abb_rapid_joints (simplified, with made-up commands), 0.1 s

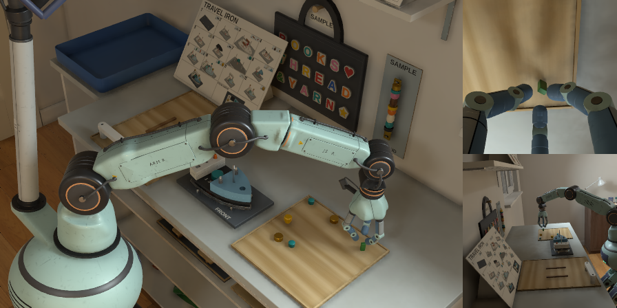R joints 42 54 48 7 71 -10, 480 -453 60, 0 0 -100, 83 -56 0, 20, tips 0 -18 146, 15 9 146, -16 9 147. Torso joints 245. Base. Camera -560 -1107 1261, 52 58 -62, 75 -66 0
MoveAbsJ [42.4,53.9,48.1,6.6,71.4,-9.9], v10, fine, tool0;
g_MoveTo 20.0;
Set_thumb [0.0,-18.1,146.4];
Set_index [15.5,8.7,146.2];
Set_middle [-15.6,9.1,146.8];
Set_torso [244.9];
Set_base [0.0,0.0,0.0];

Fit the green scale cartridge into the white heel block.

MoveAbsJ [42.5,54.1,48.0,6.5,71.1,-9.9], v30, fine, tool0;
Set_thumb [0.0,-18.1,146.3];
Set_index [15.6,8.8,146.1];
Set_middle [-15.5,9.2,146.7];
